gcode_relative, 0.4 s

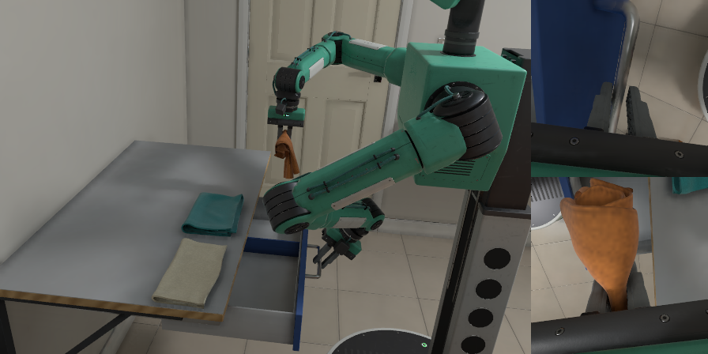R 469 -218 990, 3 0 -100, 100 4 3, 14. L 325 -4 715, 56 0 -83, -83 0 -56, 17. Base. Camera 369 1217 1523, 10 -91 -41, -99 -13 4

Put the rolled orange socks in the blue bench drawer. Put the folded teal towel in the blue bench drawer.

T1 G91 G1 X-10.2 Y14.0 Z-42.8 A0.2 B-1.2 C-1.2 S8.0
T2 G91 G1 X-88.3 Y-0.3 Z0.2 A-0.2 B3.7 C0.0 S15.4
